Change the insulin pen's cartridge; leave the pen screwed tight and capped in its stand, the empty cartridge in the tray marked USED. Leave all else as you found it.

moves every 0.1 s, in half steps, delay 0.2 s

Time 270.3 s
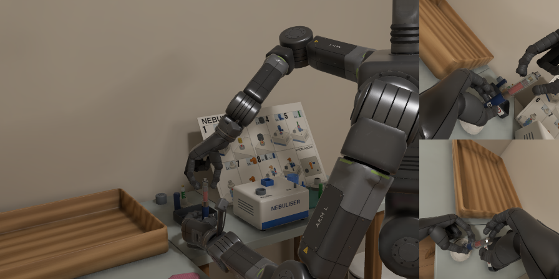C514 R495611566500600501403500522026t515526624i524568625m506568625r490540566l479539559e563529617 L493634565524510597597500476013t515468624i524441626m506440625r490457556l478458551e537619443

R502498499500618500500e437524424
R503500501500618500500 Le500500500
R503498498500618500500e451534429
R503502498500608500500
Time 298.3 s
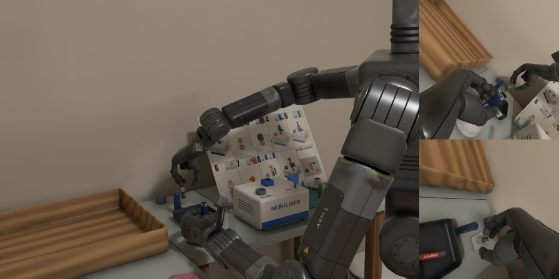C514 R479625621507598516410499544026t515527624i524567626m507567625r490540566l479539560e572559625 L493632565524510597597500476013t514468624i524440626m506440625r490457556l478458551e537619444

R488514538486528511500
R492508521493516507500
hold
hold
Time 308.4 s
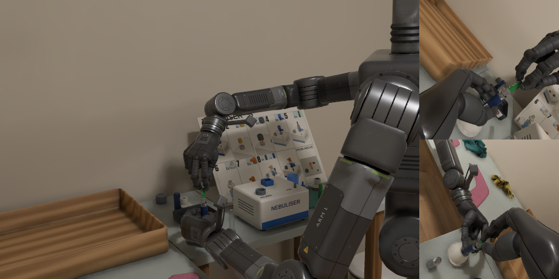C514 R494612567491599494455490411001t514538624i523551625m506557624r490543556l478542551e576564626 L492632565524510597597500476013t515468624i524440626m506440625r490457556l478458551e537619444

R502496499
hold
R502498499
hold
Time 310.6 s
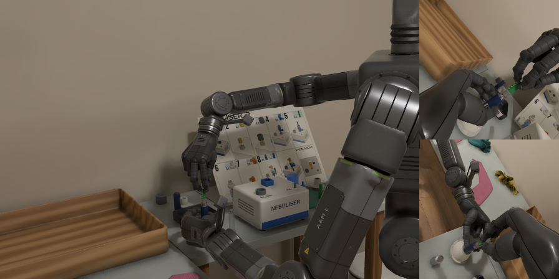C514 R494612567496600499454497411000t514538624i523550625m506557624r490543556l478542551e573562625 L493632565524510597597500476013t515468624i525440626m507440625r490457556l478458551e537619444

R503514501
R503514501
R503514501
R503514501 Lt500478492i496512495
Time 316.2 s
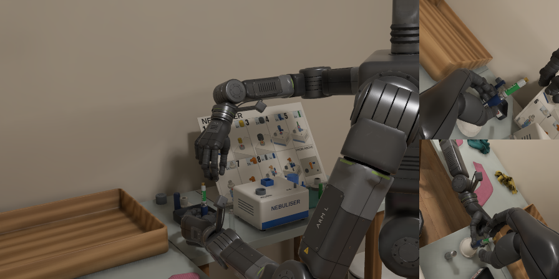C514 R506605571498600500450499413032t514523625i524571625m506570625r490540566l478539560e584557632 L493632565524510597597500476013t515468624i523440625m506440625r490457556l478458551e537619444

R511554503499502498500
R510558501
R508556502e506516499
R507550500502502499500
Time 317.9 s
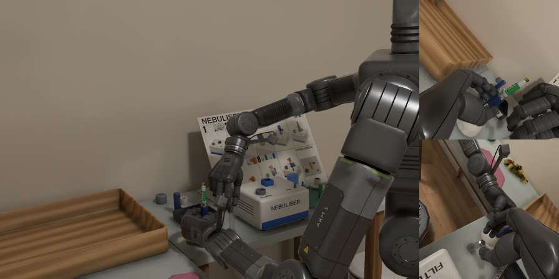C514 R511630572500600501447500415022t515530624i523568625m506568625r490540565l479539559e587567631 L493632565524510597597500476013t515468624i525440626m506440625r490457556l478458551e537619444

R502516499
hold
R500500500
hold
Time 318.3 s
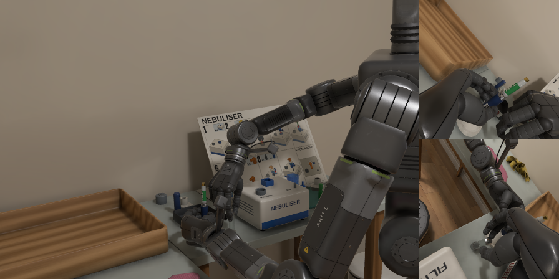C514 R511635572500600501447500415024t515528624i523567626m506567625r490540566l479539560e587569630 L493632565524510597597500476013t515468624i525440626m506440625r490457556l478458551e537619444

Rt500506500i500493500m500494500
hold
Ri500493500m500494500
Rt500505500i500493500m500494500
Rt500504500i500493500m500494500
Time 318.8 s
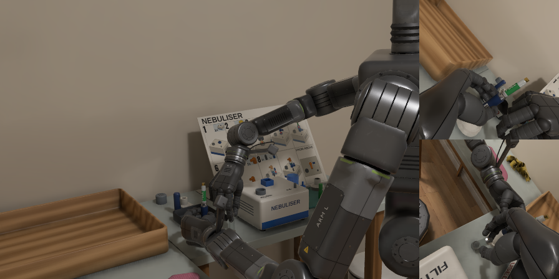C514 R511635572500600501447500415014t515532625i523561626m506561626r490540566l479539560e587569630 L493632565524510597597500476013t515468624i525440626m506440625r490457556l478458551e537619444

Rt500500499i500496499m500494499
Rt500506498i499496498m500498498l500500499
Rt501513496i499495498m500497498r500500497l500500497
Rt502518494i499493497m499495497l501500497
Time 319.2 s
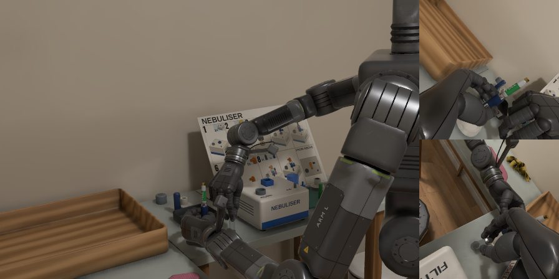C514 R511635572500600501447500415010t515532625i524557626m506557626r490540566l479539560e587569630 L493632565524510597597500476013t515468624i525440626m506440625r490457556l478458551e537619444

Rt502516495r500500497
Ri498491497m500493497r500500497l501501497
hold
Rr500500497l500500498
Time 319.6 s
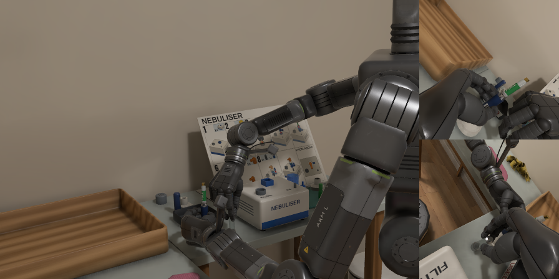C514 R511635572500600501447500415007t515535624i525557626m506557625r490540563l479539557e587569630 L493632565524510597597500476013t515468624i525440626m506440625r490457556l478458551e537619444

Rm499494497r500500497l500500498
hold
Rr500501498l500501498
R501496497
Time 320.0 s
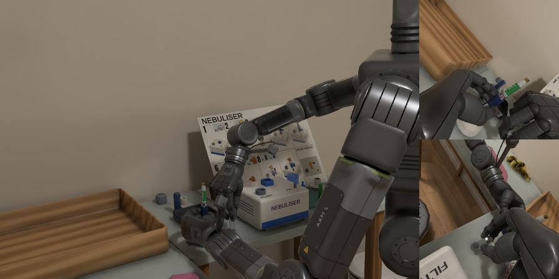C514 R511635572500600501447500415007t515535624i525557626m506557625r490540559l479540553e587569630 L493632565524510597597500476013t515468624i525440626m506440625r490457556l478458551e537619444

R501490497
R499478498r499501499l500501499
R500466500 Lt500477492
R500464500
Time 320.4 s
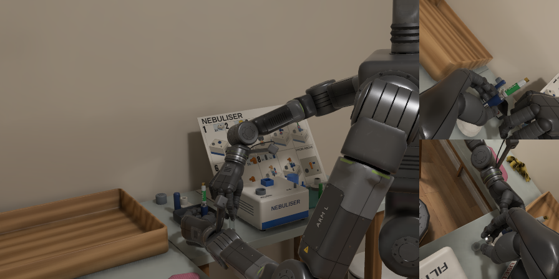C514 R511634572500600501447501415007t515535624i524557626m506556625r491541557l479541552e587568631 L493632565524510597597500476013t515468624i525440626m506440625r490457556l478458551e537619444

R502472499r500501499
R501482497
hold
hold
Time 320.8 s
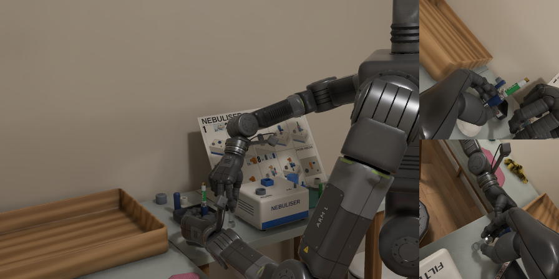C514 R511629572500600501447500415007t515535624i524557626m506556625r490542557l478542551e588566631 L493632565524510597597500476013t515468624i525440626m507440625r490457556l478458551e537619444

hold
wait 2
R500500500i497490496r500501499
hold
hold
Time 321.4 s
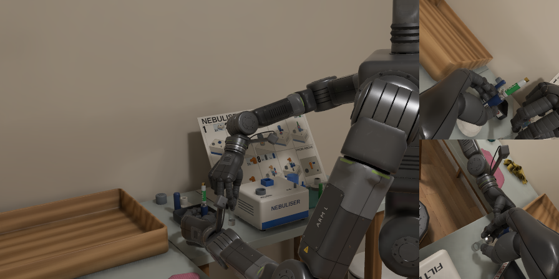C514 R511628572500600501447500415007t515535624i524557626m506556625r490542556l478542551e588566631 L493632565524510597597500476013t515468624i525440626m507440625r490457556l478458551e537619444

hold
R498482497500492500500
R495464496500482500500
R491434496500466500500e475474497
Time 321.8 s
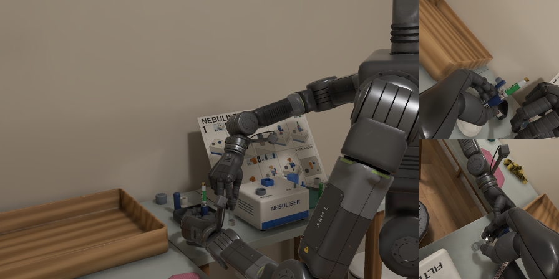C514 R511628572500600501447501415007t515535624i524557626m506556625r490543556l478542551e588566631 L493632565524510597597500476013t515468624i525440626m507440625r490457556l478458551e537619444

R488412496499454498500e463466493
R488398496497448499500e454464486
R487398494498446501500e451464481
R482406494500444500500
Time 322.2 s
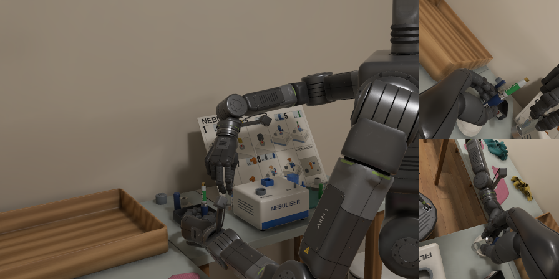C514 R509611572500600500475500403007t515535624i524557626m506556625r490543556l478542551e581560630 L493632565524510597597500476013t515468624i525440626m507440625r490457556l478458551e537619444

R479416492500438500500
R470438490499434498500
R462460488499430498500
R459478487501432497500
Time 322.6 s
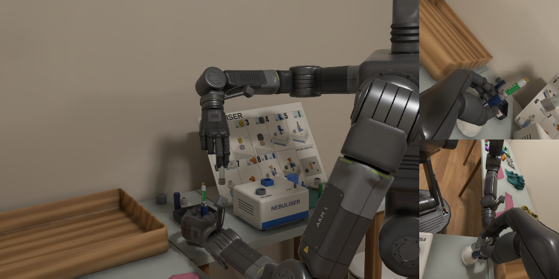C514 R506596571500600499511499401007t515535624i524557626m506556625r490543556l478542551e571555625 L493632565524510597597500476013t515468624i525440626m507440625r490457556l478458551e537619444

R461486486502438499500e424476422
R467498488500454500500
R473504491500470500500
R482508494
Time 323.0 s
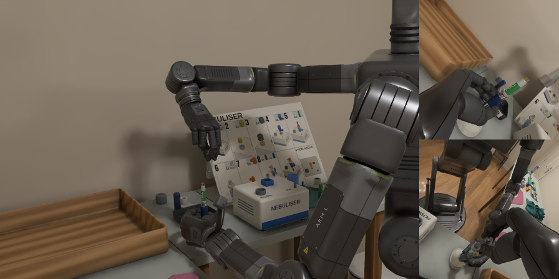C514 R497592568501600499554498416007t515535624i524557626m506556625r490543556l478542551e554551611 L492632565524510597597500476013t515468624i525440626m507440625r490457556l478458551e537619444

R488508496501496502500
R494506499m500495498
hold
hold
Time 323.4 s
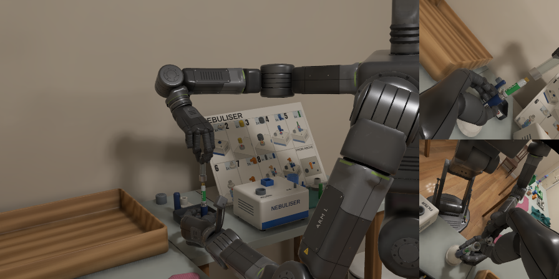C514 R494593567501600498561498421007t515535624i524557626m506556625r490543556l478542551e548550603 L492632565524510597597500476013t515468624i525440626m507440625r490457556l478458551e537619444

Lt500477491i497513495
hold
hold
hold
R503498501
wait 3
R503500498
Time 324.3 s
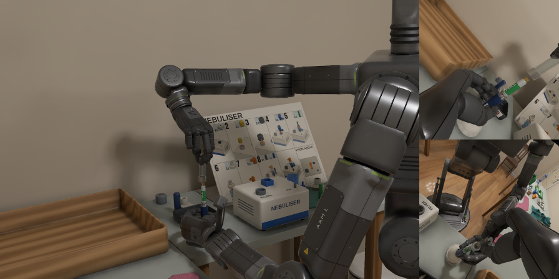C514 R494594567501600499561498421007t515535624i524557626m506557625r490543556l478542551e548551603 L493632565524510597597500476013t515468624i525440626m507440625r490457556l478458551e537619444

R503504498t502513496m500496498
R505512497500498500500
R505522497500492500500t502512496
R502530499500478500500i498491497
R500534500500462500500m500496499
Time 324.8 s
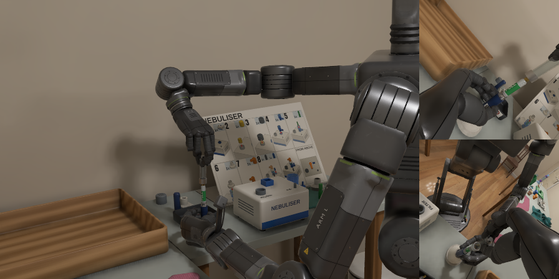C514 R494596567501600499562498422007t515534624i524557626m506557625r490543556l478542551e548551603 L493632565524510597597500476013t515468624i525440626m507440625r490457556l478458551e537619444

R499536498500448500500e472492451
R499536498501442502500e470492448
R498530501501448502500e476496454
R500528500500460500500
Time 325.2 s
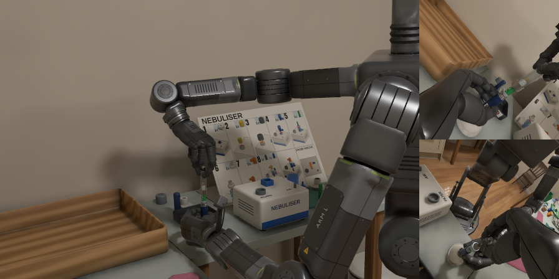C514 R494603567501600499582498442007t515535624i523557626m506557626r490543556l478542551e545553597 L492632565524510597597500476013t515468624i525440626m507440625r490457556l478458551e537619444

R501522502500478500500
R503516501
R503510501
R502506499
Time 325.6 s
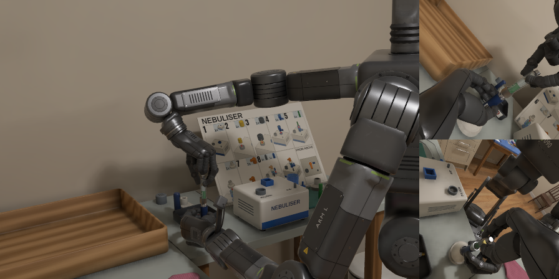C514 R493609567502600499593498463007t515535624i523557626m506557626r490543556l478542551e541554589 L492632565524510597597500476013t515468624i525440626m507440625r490457556l478458551e537619444

hold
hold
hold
R501500502501542502500t502514496i498490496m500495497
R501500502501586502500i498489496
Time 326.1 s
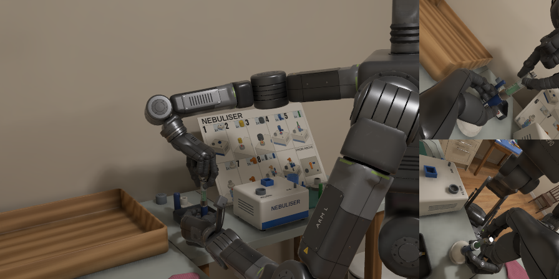C514 R493610567501600499593498463007t515534624i523557626m506557626r490543556l478542551e541554589 L493632565524510597597500476013t515468624i525440626m507440625r490457556l478458551e537619444

R502500503502610499500e555514593
R504500502502612499500t503515495
R503500501502614499500i498490496
R503500501500614500500e581506593
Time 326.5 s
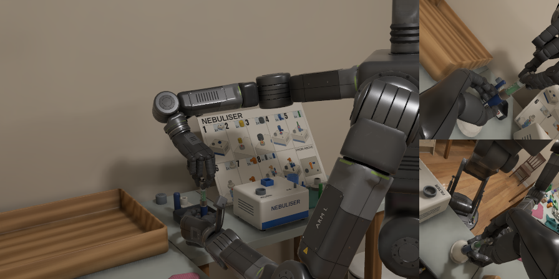C514 R493610567501600500559499419007t515534624i523556626m506557625r490543556l478542551e550557604 L492632565524510597597500476013t515468624i525440626m507440625r490457556l478458551e537619444

R503500501500612500500
R503500501500610500500
R502500499500602500500e561472554
R502500499501594502500
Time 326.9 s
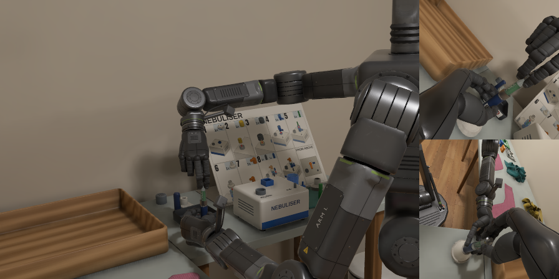C514 R493610567502600501494501400007t515534624i524556626m506557625r490543556l478542551e562557618 L492632565524510597597500476013t515468624i525440626m507440625r490457556l478458551e537619444

R502500499501586502500e533454527
R502500499500580500500
R502500499500576500500e512474509
R502500499502576499500e504500502
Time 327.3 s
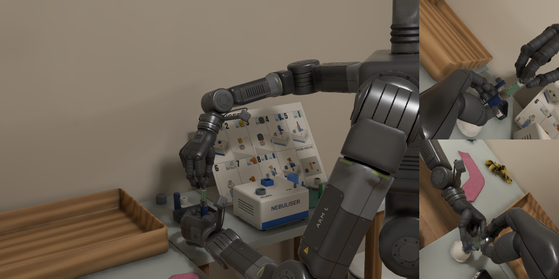C514 R493610567502600500434501425007t515534624i524556626m506557625r490543556l478542551e572551626 L493632565524510597597500476013t515468624i525440626m507440625r490457556l478458551e537619444

R500500500502580499500
R499500498502582499500
R499500498502592499500
R499500498502602499500
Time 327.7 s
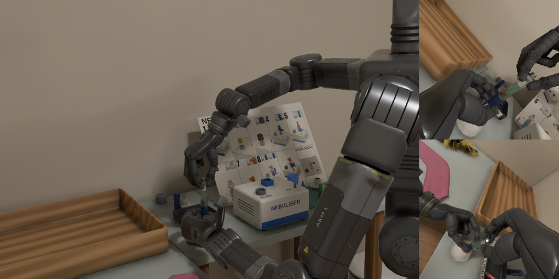C514 R494610567502600500405502469007t515534624i523556625m506557625r490543556l478542551e573548627 L493632565524510597597500476013t515468624i525440626m507440625r490457556l478458551e537619444

R500500500502610499500e436510450
R500500500503612498500
R500500500503614498500
R501500497503614498500e432514424
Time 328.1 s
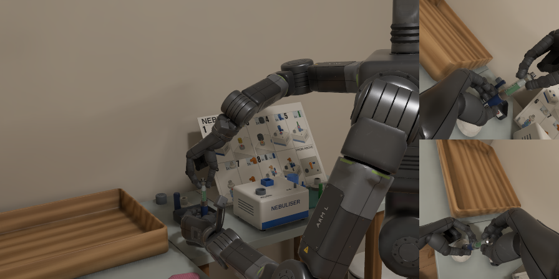C514 R493610567502600498407503536007t515534624i523556625m506557625r490543556l478542551e564551621 L493632565524510597597500476013t515468624i525440626m507440625r490457556l478458551e537619444

R502500499503612498500e434482421
R502500499502612496500e437448417
R502500499503612498500e443442415
R503500501503612498500t504514496i499492497e455450420
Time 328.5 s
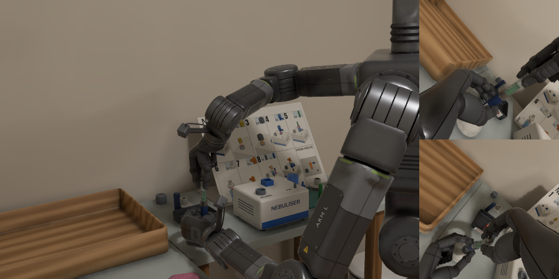C514 R493610567502600498469502595007t515534624i523555625m506557625r490543556l478542551e548548602 L493632565524510597597500476013t515468624i525440626m507440625r490457556l478458551e537618444

R503498501502582499500t502506498i499497499m500498499e473470444
Rt500499500i500501500m500501500
hold
R503498501500500500500t500499500i500502500m500502500
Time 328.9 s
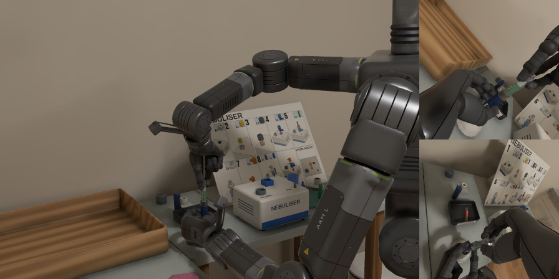C514 R493610567502600499530501595007t515534624i524555625m506557625r490543556l478542551e542542592 L493632565524510597597500476013t515468624i525440626m507440625r490457556l478458551e537619444

Rt500498500i499502500m500502500
Rt500497500i499504500m500504500
Rt500493500i500511500m500508500r500498504l500499501
Rt501495500i500509500r500499503l501498505 Lt501478492i496514495
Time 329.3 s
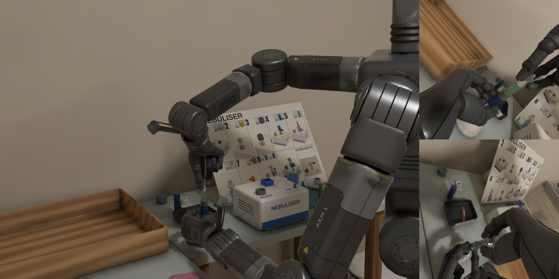C514 R493610567502600499534500594012t514531624i524558626m506560625r490543556l478542551e542542591 L493632565524510597597500476013t515468624i525440626m507440625r490457556l478458551e537619444

Rt501498500m500504500r500498507l500499504
Ri500501500r500499504l500499503
R503498501498470501500l500500502
R501498502498428501500r500500502e520472537
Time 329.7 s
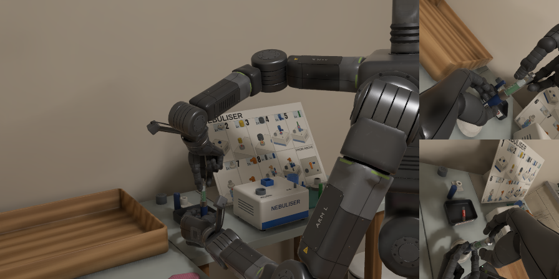C514 R493610567502600499533500594026t515526624i523568625m506567625r490541560l478540555e542542591 L492632565524510597597500476013t515468624i523440626m507440625r490457556l478458551e537619444

R501498502498398501500l500500502
R503498501498390501500r500500502e540462560
R504498500498390501500r500500502l500500502
R502498499498390501500r500500502l501500501
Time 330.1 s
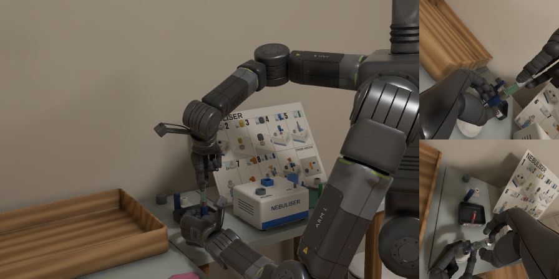C514 R493611567502600499483502598026t515526624i523568625m506567625r490540564l478540557e547536600 L492632565524510597597500476013t515468624i523440626m506440625r490457556l478458551e537619444

R502498499498390501500l501500501e561480573
R503498501498390501500
R503498501498388501500l500499501e566492565
R501498502498390501500 Le494492499
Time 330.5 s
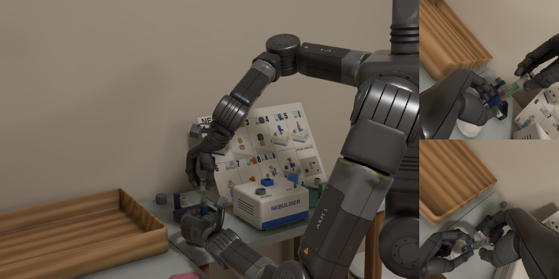C514 R493611567503600499418502558026t515526624i523568625m506567625r490540566l479540559e558532614 L492632565524510597597500476013t515468624i523440626m506440625r490457556l478458551e537620444

R500498500497402502500e548482536 Lt500478492
R500500500496422500500
R500496500497434499500e515476505
R498498501498438501500 Le497498499
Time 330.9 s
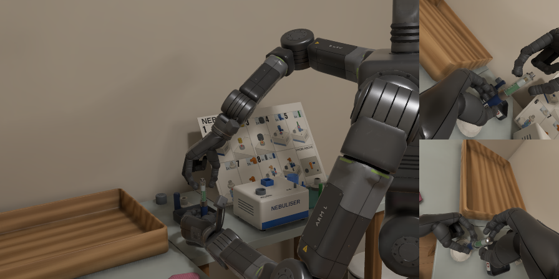C514 R494611567502600500401502489026t515526624i523568625m506567625r490540566l478539560e568529621 L492632565524510597597500476013t515468624i523440626m506440625r490457556l478458551e537619443

R498498501499442503500e508512509 Le499500498
R498500501498444501500e510548520 Le500502500
R500498500498444501500 Le500500500
R502498499498440501500 Le500500500
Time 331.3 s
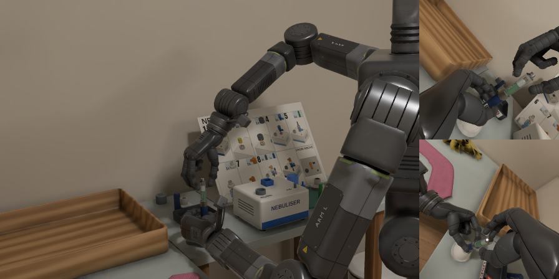C514 R493611567502600500411502454026t515526624i523568625m506567625r490540566l478539560e569528622 L492632565524510597597500476013t515468624i523440626m506440625r490457556l478458551e537619443

R502498499498430501500 Le500500500
R502500499498422501500 Le500500500
R501498497498410501500 Le500500500
R501498497499400503500 Le500500500
